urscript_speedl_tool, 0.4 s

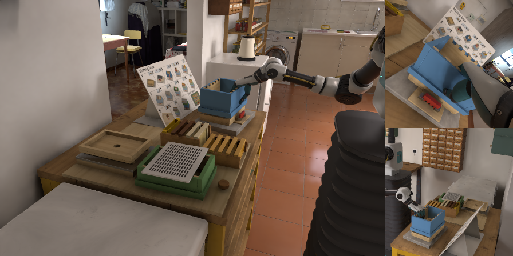R 219 456 1305, -20 98 8, -92 -21 32, 8, tips 15 34 124, 21 58 125, 4 56 125, -12 54 122, -28 55 110. Base. Camera 572, 1 42 91, 100 -1 0

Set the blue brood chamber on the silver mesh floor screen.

speedl(in_tool([0.015, -0.019, 0.010, -0.13, -0.07, -0.01]), a=5)
rq_move(255)
set_thumb([0.000, 0.000, 0.000])
set_index([0.000, 0.000, 0.000])
set_middle([0.000, 0.000, 0.000])
set_ring([0.000, 0.000, 0.000])
set_little([0.000, 0.000, 0.000])
set_base([0.000, 0.000, 0.000])
